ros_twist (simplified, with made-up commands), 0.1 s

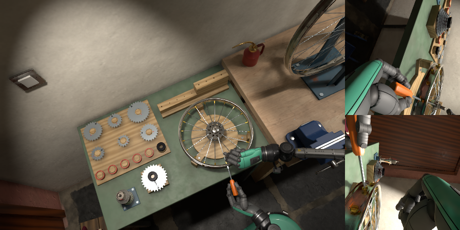R 554 -23 148, 83 36 -42, -24 92 31, 0, tips 21 44 80, 18 48 124, 6 44 75, -10 40 66, -23 39 60. L 443 17 57, 94 -30 19, -34 -58 74, 11, tips 15 -32 124, 24 -58 125, 6 -58 125, -10 -43 56, -22 -42 51. Base. Camera 387 207 1181, 39 -13 -91, -54 -83 -11

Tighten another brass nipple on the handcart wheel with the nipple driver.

right_twist: {linear: {x: 0.000, y: 0.000, z: 0.000}, angular: {x: 0.00, y: 0.00, z: 0.00}}
right_gripper: {position: 0.000}
right_thumb: {thumb_x: 0.000, thumb_y: 0.000, thumb_z: 0.000}
right_index: {index_x: 0.000, index_y: 0.000, index_z: 0.000}
right_middle: {middle_x: 0.000, middle_y: 0.000, middle_z: 0.000}
right_ring: {ring_x: 0.000, ring_y: 0.000, ring_z: 0.000}
right_little: {little_x: 0.000, little_y: 0.000, little_z: 0.000}
left_twist: {linear: {x: -0.015, y: 0.008, z: -0.006}, angular: {x: -0.21, y: 0.07, z: -0.03}}
left_gripper: {position: 0.000}
left_thumb: {thumb_x: 0.000, thumb_y: 0.000, thumb_z: 0.000}
left_index: {index_x: 0.000, index_y: 0.000, index_z: 0.000}
left_middle: {middle_x: 0.000, middle_y: 0.000, middle_z: 0.000}
left_ring: {ring_x: 0.000, ring_y: 0.000, ring_z: 0.000}
left_little: {little_x: 0.000, little_y: 0.000, little_z: 0.000}
cmd_vel: {linear: {x: 0.000, y: 0.000}, angular: {z: 0.00}}
